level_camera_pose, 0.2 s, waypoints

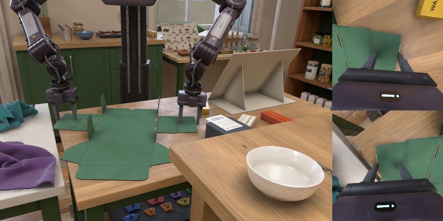R -394 469 1037, 6 100 1, 100 -6 0, 60. L 107 469 1035, -6 100 0, 100 6 0, 61. Base. Camera 484, 1 38 92, 100 -3 0
R402617509506600501600494500060 L527617509494600500600506500061 B500500500

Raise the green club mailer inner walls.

R404617509507600500600493500060 L525617509493600500600507500060
